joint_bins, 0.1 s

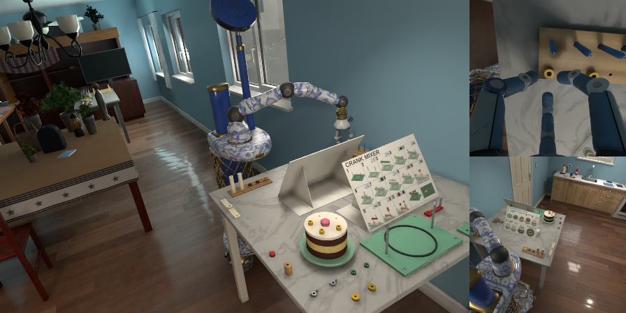R joints -58 65 3 52 -3 63 81, 384 536 71, 0 0 -100, 94 -35 0, 32, tips 0 -24 147, 21 12 146, -21 12 147. Torso joints 585. Base. Camera 1737 -727 876, -85 34 -41, 43 89 -16

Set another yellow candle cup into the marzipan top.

128 132 128 125 128 128 128 56 128 128 128 128 128 128 128 128 128 128 128 128 128
